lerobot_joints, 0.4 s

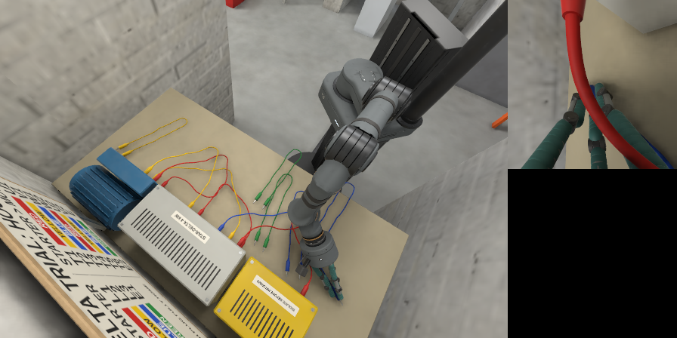R joints -82 45 68 96 -65 -59 -115, 320 614 23, -22 79 -58, 91 -4 -41, 16. Torso joints 817. Base. Camera 586 518 831, -13 -43 -90, -97 25 3
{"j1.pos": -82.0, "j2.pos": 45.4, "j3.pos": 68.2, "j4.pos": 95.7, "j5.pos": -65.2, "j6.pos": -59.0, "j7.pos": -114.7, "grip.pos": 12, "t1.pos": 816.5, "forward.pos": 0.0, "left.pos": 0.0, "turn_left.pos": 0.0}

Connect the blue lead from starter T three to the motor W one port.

{"j1.pos": -81.4, "j2.pos": 45.9, "j3.pos": 61.6, "j4.pos": 100.6, "j5.pos": -67.8, "j6.pos": -59.1, "j7.pos": -112.3, "grip.pos": 0, "t1.pos": 816.5, "forward.pos": 0.0, "left.pos": 0.0, "turn_left.pos": 0.0}
